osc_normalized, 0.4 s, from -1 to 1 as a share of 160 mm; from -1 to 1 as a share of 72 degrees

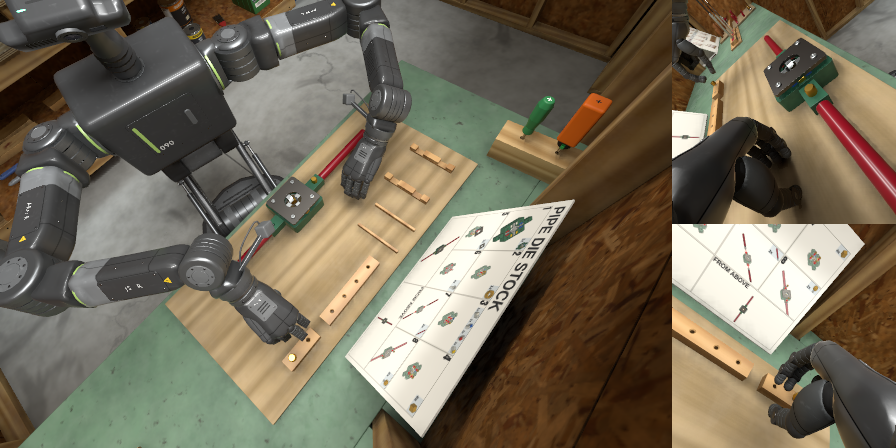R 640 -6 94, 6 1 -100, 96 26 6, 24, tips 15 27 124, 23 66 125, 6 66 125, -10 40 66, -21 39 60. L 430 308 27, 0 0 -100, -26 96 0, 36, tips 15 -21 125, 21 -72 126, 4 -72 125, -13 -73 122, -28 -75 109. Base. Camera 797 75 742, -39 15 -91, 57 82 -10

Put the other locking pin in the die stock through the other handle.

[0.274, -0.226, -0.028, 0.000, 0.000, 0.000, 0.51, 0.000, 0.000, 0.000, 0.000, 0.000, 0.000, 0.000, 0.000, 0.000, 0.000, 0.000, 0.000, 0.000, 0.000, 0.000, 0.000, 0.000, 0.000, 0.000, 0.000, 0.000, 0.24, 0.000, 0.000, 0.000, 0.000, 0.000, 0.000, 0.000, 0.000, 0.000, 0.000, 0.000, 0.000, 0.000, 0.000, 0.000, 0.000, 0.000, 0.000]
